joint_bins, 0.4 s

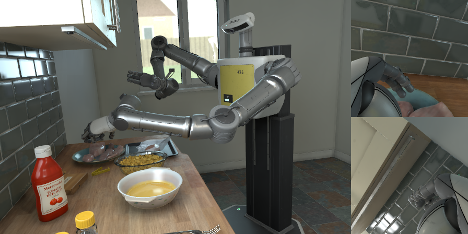R joints -52 133 19 141 -49 -80 -130, 503 -219 317, 63 77 11, 72 -63 28, 104, tips 9 -10 133, 25 112 135, 7 113 135, -11 113 131. L joints 65 16 -38 56 -107 48 -147, 750 -155 93, -18 -70 -70, -97 24 0, 69, tips 12 -8 134, 26 -93 135, 7 -94 136, -11 -43 71. Torso joints 631. Camera 1036 889 370, -52 -83 -20, -84 54 -6

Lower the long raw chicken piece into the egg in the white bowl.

128 128 128 128 128 128 128 255 128 128 128 128 128 128 128 128 128 128 128 128 136 124 121 122 120 128 129 166 128 127 128 128 129 128 128 129 128 128 128 128 128
